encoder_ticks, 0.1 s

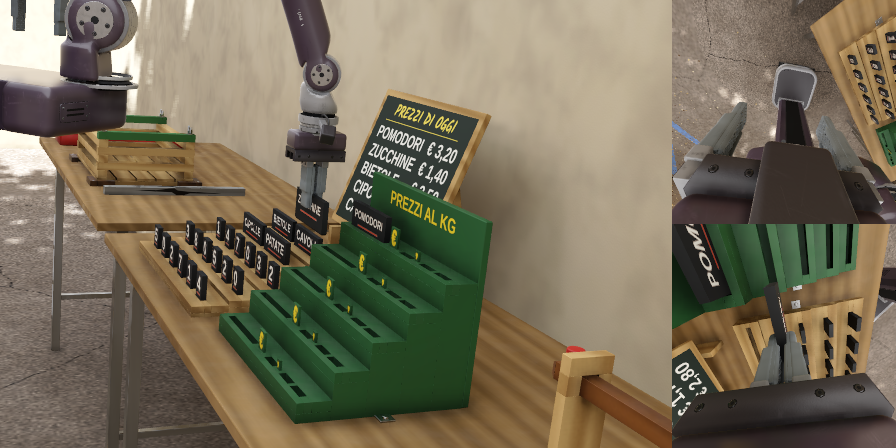R joints 67 35 22 101 2 21 -114, 212 -536 216, 2 0 -100, -70 71 -1, 9. L joints -9 -2 0 129 0 53 9, 317 145 454, 0 0 -100, 0 -100 0, 94. Torso joints 871. Base. Camera -1290 -1150 545, 91 34 -22, 37 -92 9
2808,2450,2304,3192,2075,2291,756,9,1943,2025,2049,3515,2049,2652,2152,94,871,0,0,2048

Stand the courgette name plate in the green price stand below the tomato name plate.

2890,2478,2279,3141,2057,2339,692,0,1944,2025,2049,3516,2048,2651,2152,94,871,0,0,2048
